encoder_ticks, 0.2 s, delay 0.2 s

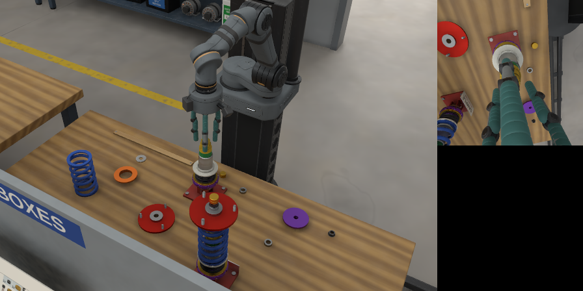R joints -69 78 20 89 -24 84 28, 476 97 247, 1 0 -100, -87 -50 -1, 56. Torso joints 666. Base. Camera 1411 663 1159, -67 -37 -65, -50 87 2
1257,2930,2271,3058,1772,3008,2363,56,666,0,0,2048

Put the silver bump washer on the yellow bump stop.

1384,2785,2201,2906,1642,3305,2253,56,666,0,0,2048
